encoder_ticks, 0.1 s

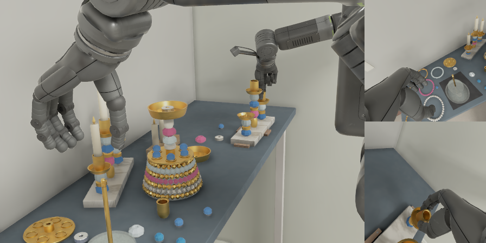R joints 29 83 -44 96 44 -77 97, 379 -608 114, 1 1 -100, 23 -97 0, 22, tips 15 29 124, 23 65 125, 6 66 125, -10 43 55, -22 42 51. L joints 48 117 -43 120 113 -50 13, 327 434 337, 1 -20 -98, -100 0 -1, 47, tips 15 -16 124, 21 -78 126, 4 -78 125, -12 -78 122, -27 -80 109. Torso joints 364. Base. Camera 13 841 518, 40 -86 -32, -91 -41 -5
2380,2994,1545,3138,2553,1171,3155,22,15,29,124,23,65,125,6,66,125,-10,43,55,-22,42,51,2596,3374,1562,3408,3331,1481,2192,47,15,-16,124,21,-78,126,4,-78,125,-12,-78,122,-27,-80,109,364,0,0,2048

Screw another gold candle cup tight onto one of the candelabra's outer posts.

2458,2866,1574,3033,2520,919,3316,7,17,49,118,22,56,122,6,57,122,-10,43,56,-21,41,51,2596,3374,1561,3408,3331,1481,2191,48,15,-15,124,21,-78,126,4,-78,125,-12,-78,122,-27,-80,109,364,0,0,2048
